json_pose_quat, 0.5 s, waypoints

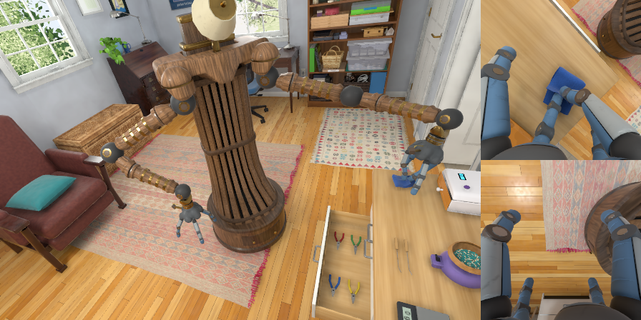R 291 -399 517, 0 0 -100, 0 100 0, 195, tips 0 -110 179, 109 0 179, 0 109 179, -109 0 179. L 792 530 811, -8 -35 -93, -69 -66 31, 0, tips 0 10 182, 117 0 176, -1 -8 183, -117 0 176. Camera 1330 -374 1632, -78 23 -58, 39 91 -16
{"right": {"position": [0.291, -0.399, 0.517], "rotation": [0.001, 0.000, -1.000, 0.001], "gripper": 0.195, "thumb": [0.000, -0.110, 0.179], "index": [0.109, 0.000, 0.179], "middle": [0.000, 0.109, 0.179], "ring": [-0.109, 0.000, 0.179]}, "left": {"position": [0.792, 0.530, 0.811], "rotation": [0.182, 0.910, -0.372, 0.031], "gripper": 0.000, "thumb": [0.000, 0.010, 0.182], "index": [0.117, 0.000, 0.176], "middle": [-0.001, -0.008, 0.183], "ring": [-0.117, 0.000, 0.176]}}

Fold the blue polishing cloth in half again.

{"right": {"rotation": [0.000, 0.000, -1.000, 0.000]}, "left": {"position": [0.792, 0.532, 0.811], "rotation": [0.176, 0.911, -0.372, 0.030], "thumb": [0.000, -0.002, 0.176], "index": [0.118, 0.000, 0.176], "middle": [0.000, 0.007, 0.175], "ring": [-0.118, 0.000, 0.176]}}
